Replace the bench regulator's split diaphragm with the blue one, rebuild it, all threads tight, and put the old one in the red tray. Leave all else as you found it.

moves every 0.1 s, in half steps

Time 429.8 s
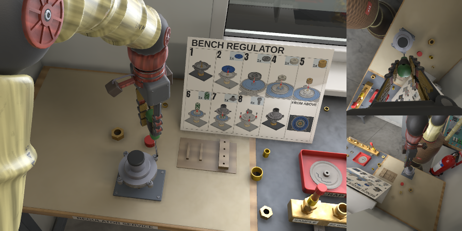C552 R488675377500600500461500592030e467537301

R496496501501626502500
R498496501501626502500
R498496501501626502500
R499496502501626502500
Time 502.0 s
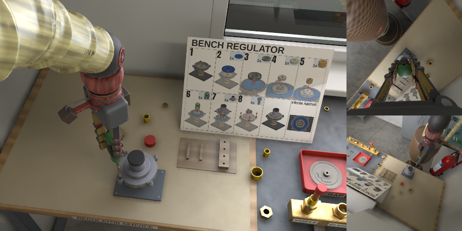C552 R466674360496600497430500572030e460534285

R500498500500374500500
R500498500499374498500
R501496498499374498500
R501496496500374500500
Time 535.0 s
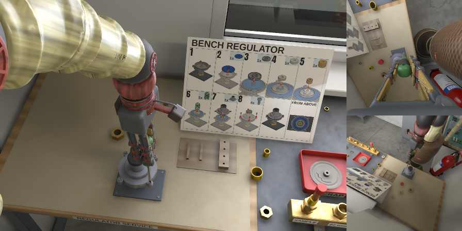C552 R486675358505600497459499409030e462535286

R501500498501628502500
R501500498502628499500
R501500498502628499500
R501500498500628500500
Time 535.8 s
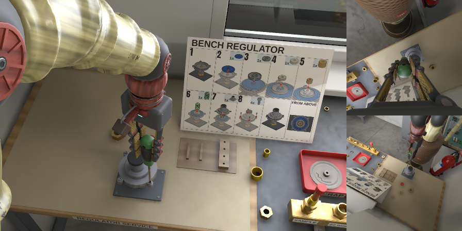C552 R486675358496600496418499558030e464535288

R501500498502598499500
R501496498500502500500
R501496498500468500500
hold
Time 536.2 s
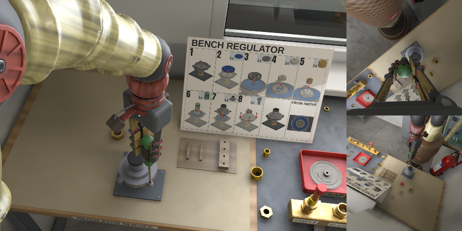C552 R486675358496600496425499566030e464535288

hold
R501498498
hold
R499490498
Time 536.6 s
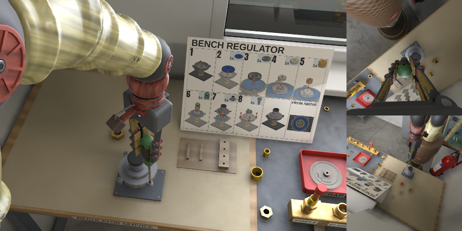C552 R486675358495600496425499566030e464535288

R499478496501498498500
R499474496
R499482496
R495492497500472500500
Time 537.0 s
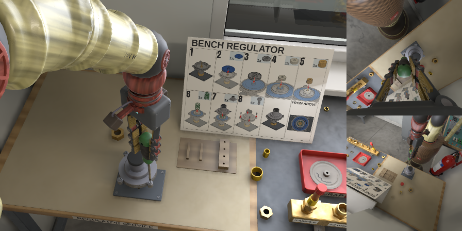C552 R486672357497600497424500564030e463534285

R491496497500426500500
R478498490500392500500
R464496486500380500500
R450496488499380498500
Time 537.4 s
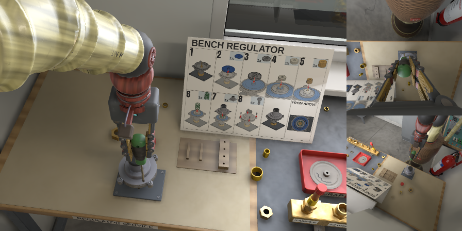C552 R481672356500600495400500495030e461534283

R440496495500380500500
R438498510500380500500
R438498525500380500500
R445498541500380500500
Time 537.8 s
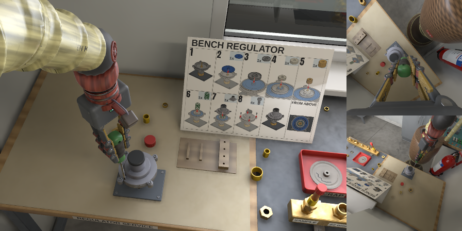C552 R468672359505600497438500421030e459534282

R458496554501380502500
R476496561501380502500
R494496562501380502500
R508496556500380500500
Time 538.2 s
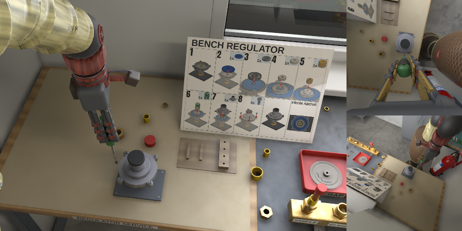C552 R463672372505600500519499402030e458535290

R518494547502380499500
R520494532502380499500
R518494520502380499500
R513496509502408499500
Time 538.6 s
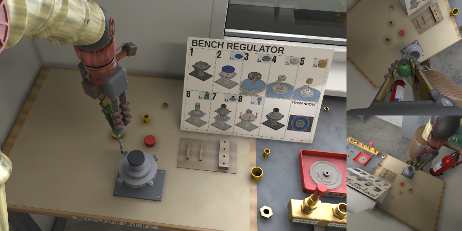C552 R467671378503600504585499448030e459536294

R507496502502454499500
hold
hold
hold
hold
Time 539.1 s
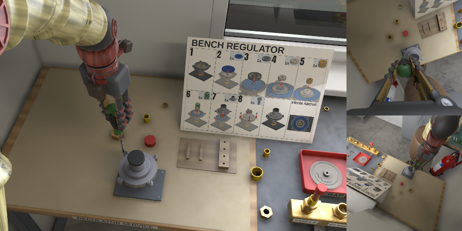C552 R467671379503600505591499458030e459536294

hold
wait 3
R507502504
R511508509
R509508508499500502500
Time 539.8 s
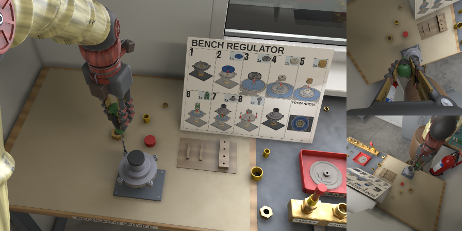C552 R468673380503600505590499457030e460536296

R505506503
R503504497
R501504496
R501502496
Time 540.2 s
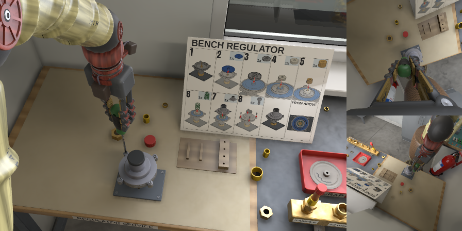C552 R468674380502600505590500457030e460537298

hold
hold
R501500498498548501500
R501502498498596501500
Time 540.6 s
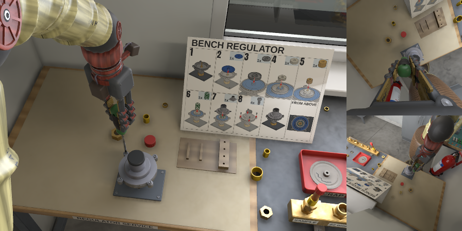C552 R468674380503600504580500440030e460537298

R501502498498620501500
R501502498499622502500
R501500498499622502500
R501500498501622502500
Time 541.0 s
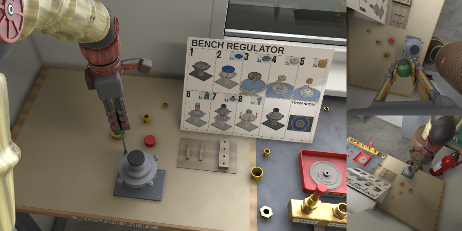C552 R468674380505600500507500400030e460538300

R501500498501622502500
R501500498501622502500
R501500498500622500500
R502500499498622501500
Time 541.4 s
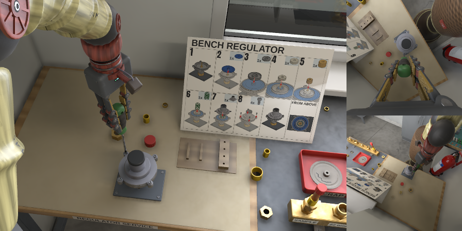C552 R468675380504600496429500430030e460538302

R502500499501622502500
R501500498501622502500
R501500498501622502500
R501500498500622500500
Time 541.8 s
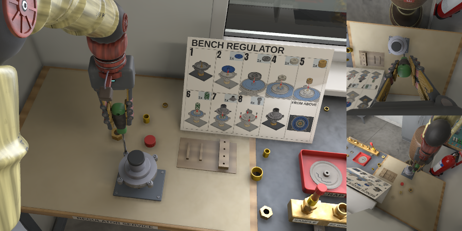C552 R468675380499600495400500508030e461539303

R501500498500622500500
R503500497500622500500
R503500497501622502500
R503500497500622500500
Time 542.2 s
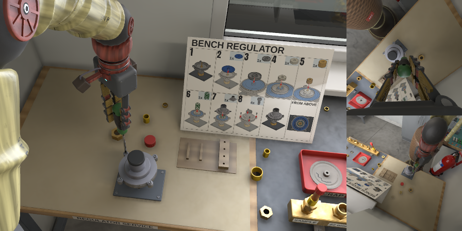C552 R468675380495600497441499581030e462538302

R501500498500622500500
R501500498500622500500
R501500498500622500500
R501500498498622501500
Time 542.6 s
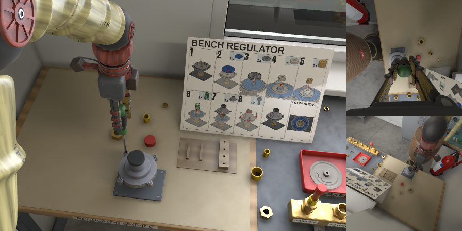C552 R468675380495600502522499597030e462538300

R501500498498622501500
R501500498500622500500
R501500496500622500500
R501498496500614500500
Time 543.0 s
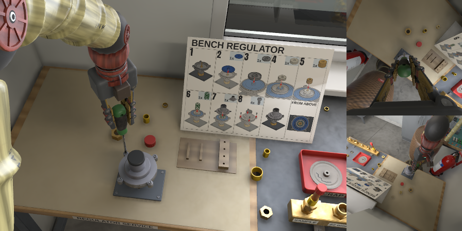C552 R468675380498600505588499547030e461537298

R501496498498576501500
R501492498498524501500
R503490497500458500500
R503492497500410500500
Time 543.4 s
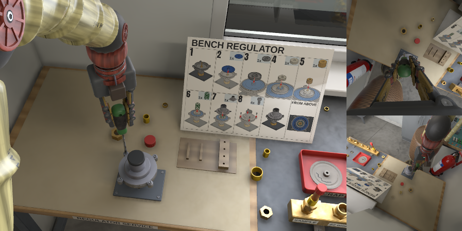C552 R468674380498600505589499545030e461537297

R503494497500386500500
R502496499500380500500
R500496500502378499500
R501498498500376500500
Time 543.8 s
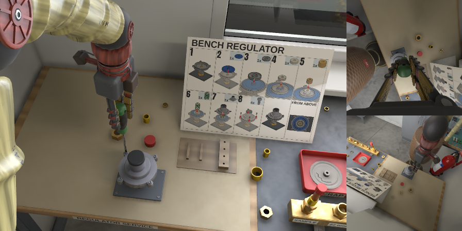C552 R468674380495600502525500597030e461537299

R501498498500374500500
R501496498500374500500
R502496499502374499500
R501496498502374499500
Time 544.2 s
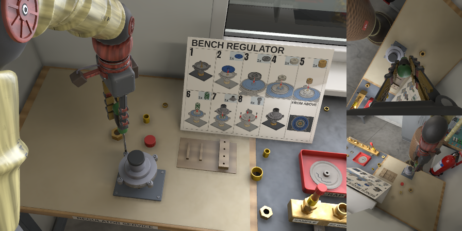C552 R469674381496600497440500580030e462538301

R501496498502374499500
R499496498502376499500
R501498498499376498500
R501498498499374498500
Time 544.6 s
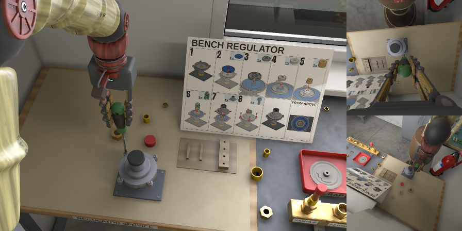C552 R468674380500600495400500504030e461539303

R501496498500374500500
R499496498502374499500
R501498498502374499500
R501500498502374499500
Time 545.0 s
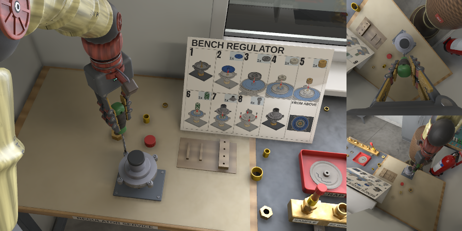C552 R468674380504600497434500425030e460538302

R501502498500376500500
R501502498500376500500
R501502498500374500500
R501502498500376500500
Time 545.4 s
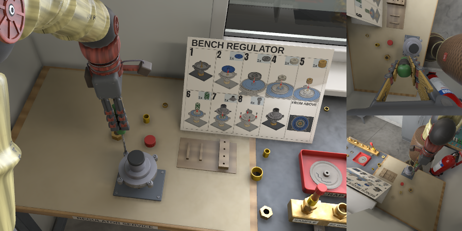C552 R468674381505600500517500401030e460538300

R501502496500414500500
R501500498500462500500
hold
hold
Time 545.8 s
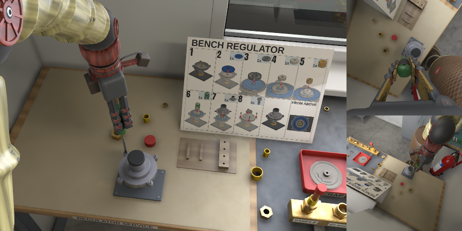C552 R468675381505600502544499410030e460538300

R501500496500550500500
R501500496501600502500
R501500498501626502500
R501500498501628502500
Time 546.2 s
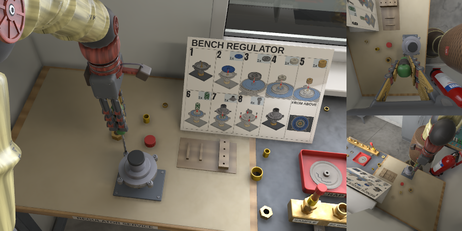C552 R468675380505600499480500402030e460538301

R501500498499628502500
R501500498501628502500
R501500498501630502500
R501500498501630502500
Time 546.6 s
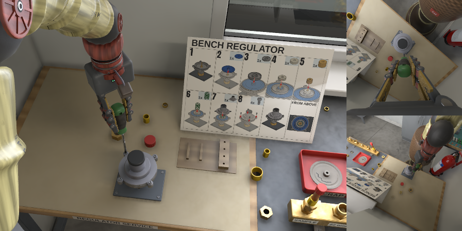C552 R468675380502600495411500454030e460539303

R503500497501628502500
R501500498501628502500
R501500498501628502500
R501500498500628500500
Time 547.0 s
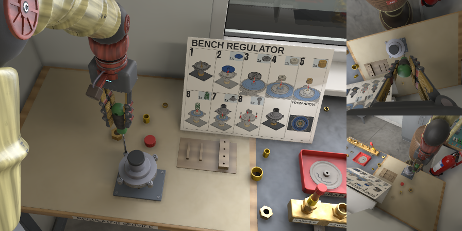C552 R468675380498600495408500540030e461539303

R503500497501630502500
R503500497501630502500
R501500498500628500500
R501500498500628500500
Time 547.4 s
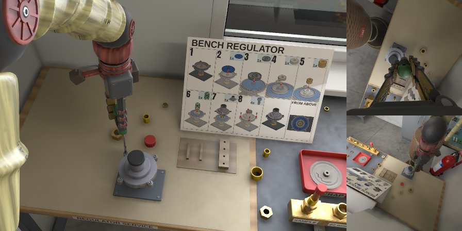C552 R468675380495600499474500597030e462538302

R501500498500628500500
R503500497500628500500
R501500498500626500500
R501500498500624500500
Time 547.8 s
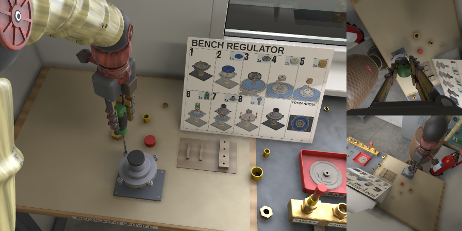C552 R468675380496600503558500582030e461538299

R501500498500624500500
R501500498500620500500
R503496497500584500500
R503492497
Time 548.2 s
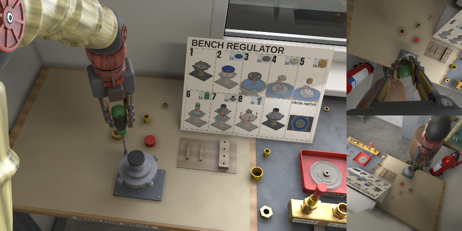C552 R468675380499600505596499527030e461537298

R503490497500472500500
R501492498500418500500
R501496498500388500500
R501498498500382500500
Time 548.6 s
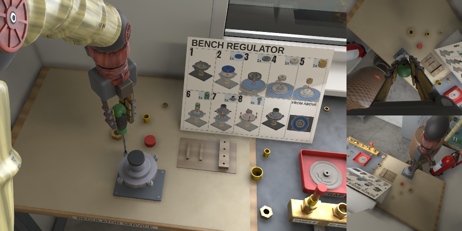C552 R468674380497600504566500575030e461537298

R502496499500380500500
R502496499500376500500
R501496498502374499500
R501498498502374499500
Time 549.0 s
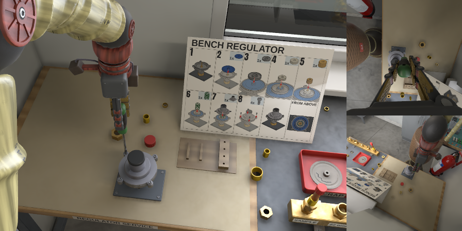C552 R468674380495600500485499599030e462538300

R501496498500374500500
R501496498499374498500
R501498498500374500500
R501498498502374499500
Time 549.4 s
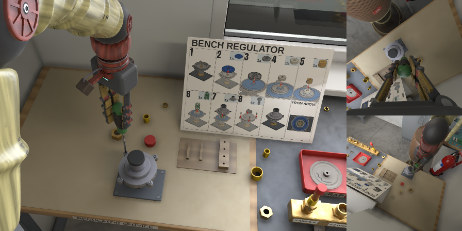C552 R468674380497600495414500550030e461539302

R501496498502376499500
R501496498502376499500
R501496498500374500500
R501496498499374498500
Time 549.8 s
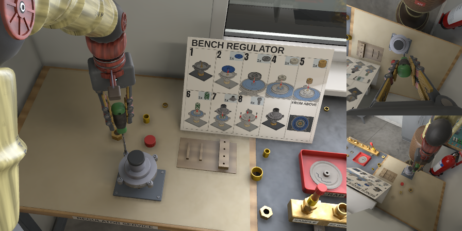C552 R468674380501600495406499465030e461539303

R499498498501374498500
R499502498502374499500
R501502498500374500500
R503502497500374500500
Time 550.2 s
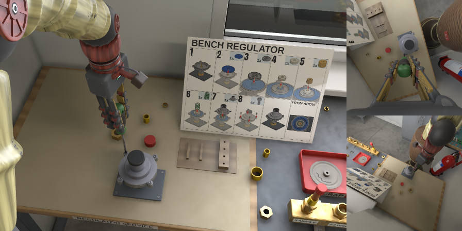C552 R468675381505600498469500405030e460538301

R501502498500376500500
R501502498500376500500
R501502498500404500500
R501502498500452500500
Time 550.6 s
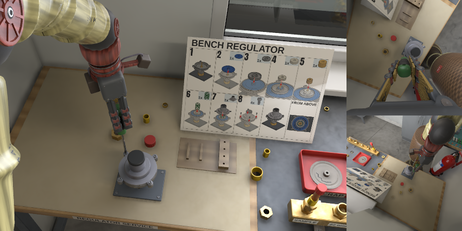C552 R468675381505600502542499409030e460538300

hold
R501500496
hold
R501500496501532502500
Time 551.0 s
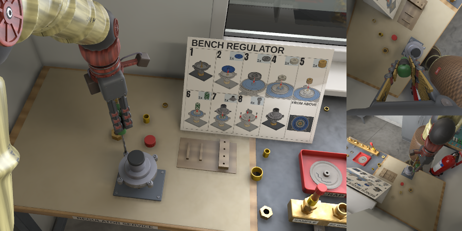C552 R468675380505600502542500409030e460538299

R501500498501580502500
R501500498501616502500
R501500498501628502500
R501500498501628502500
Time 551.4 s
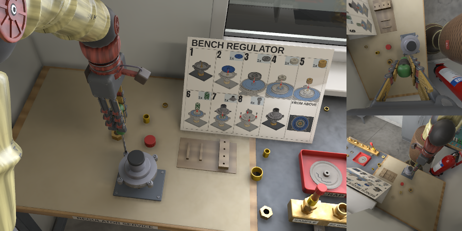C552 R468675380505600498467500406030e460538301

R501500498501628502500
R501500498501628502500
R501500498501628502500
R501500498501630502500
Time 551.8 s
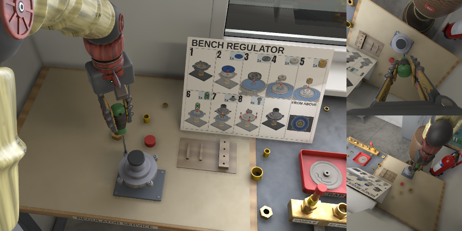C552 R468675380502600495406500466030e460539303

R501500498501630502500
R503500497501628502500
R503500497501628502500
R501500498501628502500
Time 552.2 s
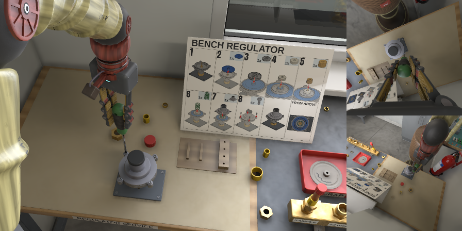C552 R468675380497600496415499552030e461539303

R501500498500630500500
R501500498500630500500
R501500498501628502500
R501500498501628502500
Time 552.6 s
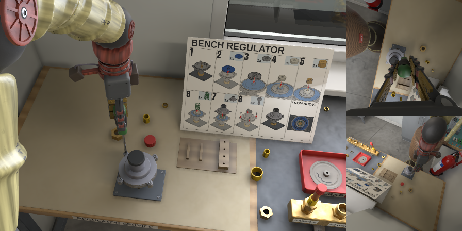C552 R468675380495600500487499599030e462538301

R501500498500628500500
R501500498500628500500
R501500498500626500500
R503500497501624502500
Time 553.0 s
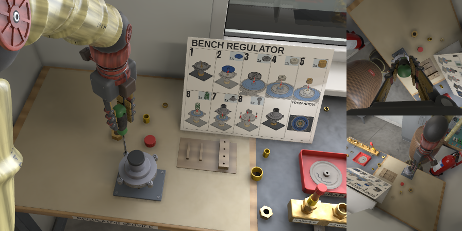C552 R468675380497600504568499573030e461538299

R503500497501622502500
R501498498500602500500
R499494498500558500500
R501492498500498500500
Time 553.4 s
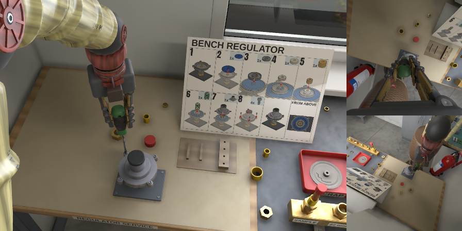C552 R468675380499600505596499526030e461537298

R503492497500436500500
R503494497500398500500
R501496498500384500500
R502496499500380500500
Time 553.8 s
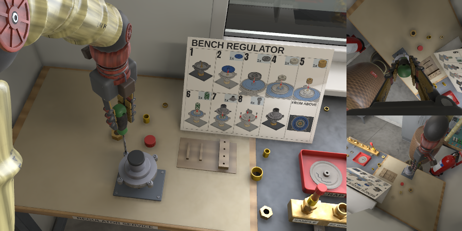C552 R468674380496600503557500582030e461537298

R502496499500376500500
R501496498500374500500
R501496498502374499500
R501496498502374499500
